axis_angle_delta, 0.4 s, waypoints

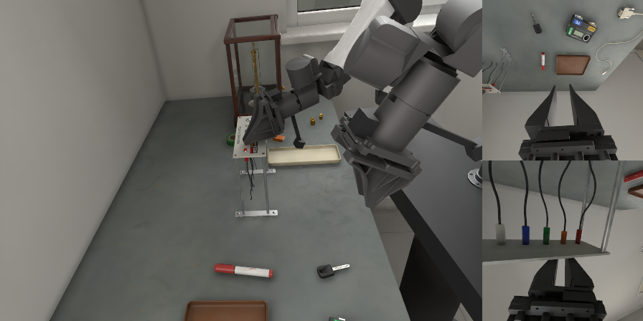R 521 -126 989, 95 19 -24, -20 98 0, 12. L 367 230 1090, 50 0 -87, 0 100 -1, 25. Camera 554 592 1445, -1 -81 -58, -99 9 -11

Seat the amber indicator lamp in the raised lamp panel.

right gripper: 2.7
left position: 0.0 0.0 0.0; rotation: 0.55 -0.84 0.06 0.1
